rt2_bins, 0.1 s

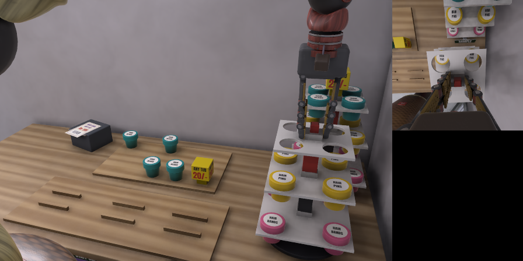R 586 -410 295, 0 0 -100, 15 -99 0, 35. Base. Camera -122 -487 618, 80 42 -43, 45 -89 -4

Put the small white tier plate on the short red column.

0 129 128 128 128 128 128 154 128 128 128
